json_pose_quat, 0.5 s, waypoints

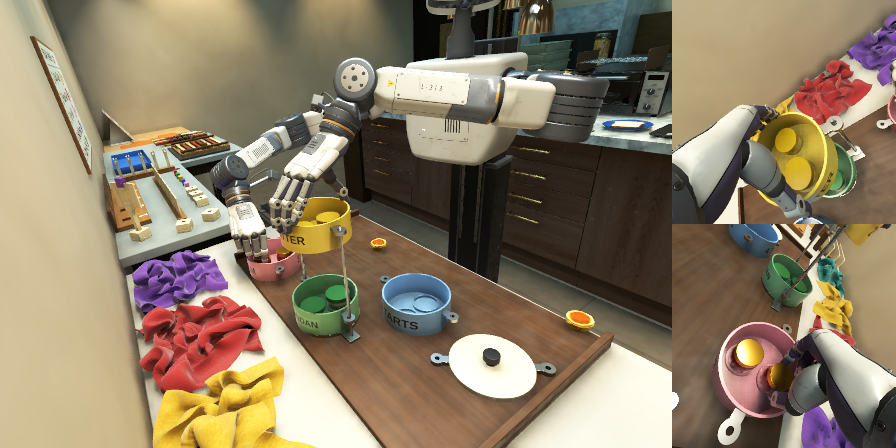R 673 -158 52, 0 0 -100, 30 95 0, 22, tips 15 20 124, 15 71 125, 6 44 68, -10 41 60, -22 41 54. L 680 92 238, 1 1 -100, -99 16 -1, 96, tips 15 23 118, 21 -115 119, 4 -114 121, -13 -110 120, -28 -104 103. Base. Camera 1019 556 488, -58 -69 -43, -73 68 -10
{"right": {"position": [0.673, -0.158, 0.052], "rotation": [0.001, 0.151, 0.988, 0.000], "gripper": 0.022, "thumb": [0.015, 0.020, 0.124], "index": [0.015, 0.071, 0.125], "middle": [0.006, 0.044, 0.068], "ring": [-0.010, 0.041, 0.060], "little": [-0.022, 0.041, 0.054]}, "left": {"position": [0.680, 0.092, 0.238], "rotation": [0.007, -0.649, 0.761, 0.002], "gripper": 0.096, "thumb": [0.015, 0.023, 0.118], "index": [0.021, -0.115, 0.119], "middle": [0.004, -0.114, 0.121], "ring": [-0.013, -0.110, 0.120], "little": [-0.028, -0.104, 0.103]}, "base": [0.000, 0.000, 0.000]}

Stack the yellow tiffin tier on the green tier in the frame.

{"right": {"position": [0.672, -0.158, 0.052], "gripper": 0.008, "thumb": [0.016, 0.026, 0.123], "index": [0.015, 0.066, 0.124], "little": [-0.021, 0.040, 0.055]}, "left": {"position": [0.680, 0.093, 0.230], "rotation": [0.007, -0.649, 0.761, 0.001], "thumb": [0.011, 0.012, 0.121], "index": [0.019, -0.102, 0.124], "middle": [0.004, -0.107, 0.123], "ring": [-0.011, -0.103, 0.122], "little": [-0.029, -0.106, 0.101]}}
